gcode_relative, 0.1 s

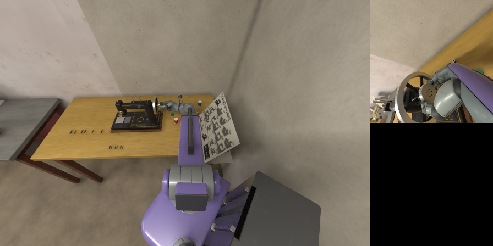R 539 -357 991, 77 64 -6, 54 -70 -47, 38, tips 15 21 122, 24 74 123, 6 75 123, -8 30 73, -16 31 64. Base. Head -55 52. Camera -2 108 1669, 35 -50 -79, -82 -58 0

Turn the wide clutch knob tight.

G91 G1 X0.2 Y-0.4 Z-0.2 A10.0 B7.5 C0.6 S22.9
M100 (thumb) -0.1 -2.7 0.6
M100 (index) 0.0 1.5 0.0
M100 (middle) 0.0 1.5 0.5
M100 (ring) 0.1 -0.3 -1.1
